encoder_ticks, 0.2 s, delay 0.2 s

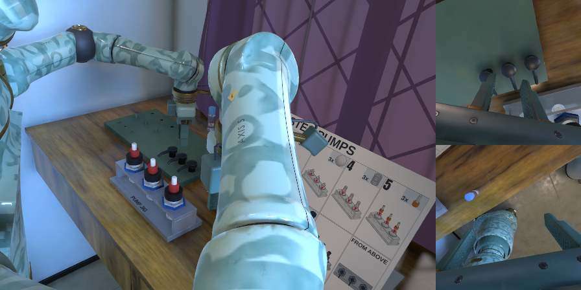R joints 125 53 -82 116 -117 134 -163, 442 -233 283, 0 0 -100, 0 -100 0, 110. L joints 109 54 -99 92 125 -102 57, 561 320 101, -1 -1 -100, -22 -97 1, 39. Torso joints 199. Base. Camera 259 -546 614, 37 78 -50, 92 -39 8
3475,2654,1112,3368,712,3573,193,110,3288,2660,925,3098,3467,885,2698,39,199,0,0,2048

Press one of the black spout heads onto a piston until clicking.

3475,2654,1112,3368,712,3573,193,110,3250,2663,927,3106,3411,932,2686,39,199,0,0,2048
